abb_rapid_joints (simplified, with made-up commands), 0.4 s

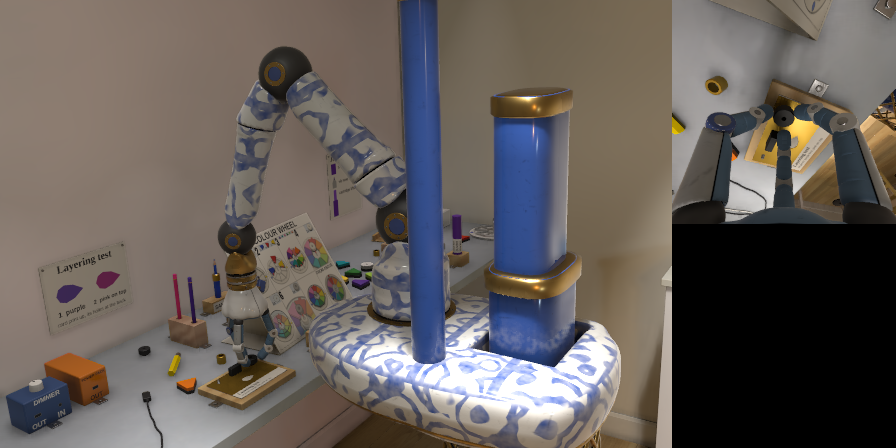R joints -10 35 7 130 -16 16 -141, 388 94 40, 0 -1 -100, -99 13 0, 29, tips 0 -23 147, 19 11 147, -20 12 146. Torso joints 467. Base. Camera -543 996 644, 59 -77 -26, -80 -59 -6
MoveAbsJ [-9.8,34.9,7.2,130.0,-16.2,16.2,-141.1], v10, fine, tool0;
g_MoveTo 29.3;
Set_thumb [0.0,-22.7,147.0];
Set_index [19.4,10.8,146.7];
Set_middle [-20.0,11.6,146.4];
Set_torso [467.3];
Set_base [0.0,0.0,0.0];

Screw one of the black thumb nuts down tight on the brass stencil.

MoveAbsJ [-12.7,34.8,3.9,130.0,-9.1,15.9,-128.8], v40, fine, tool0;
g_MoveTo 18.2;
Set_thumb [0.0,-15.7,147.0];
Set_index [14.3,8.8,146.7];
Set_middle [-16.0,9.6,146.4];
Set_base [0.0,-0.1,0.0];
